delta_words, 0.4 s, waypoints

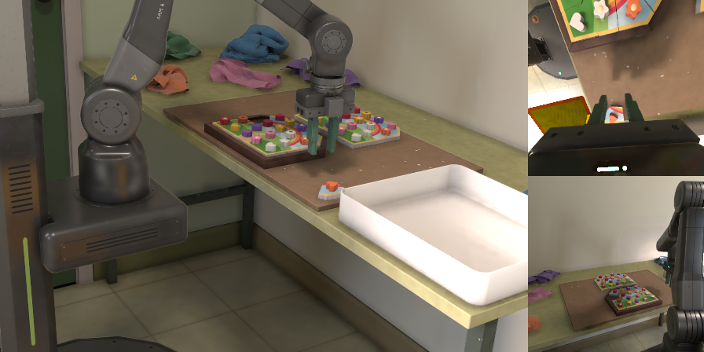R 140 547 1497, 0 100 1, 91 0 42, 32. Base. Camera 632, 2 38 92, 100 -4 0

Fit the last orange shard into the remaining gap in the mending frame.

R right 19 down 20 near 72 cw 2 B500500500
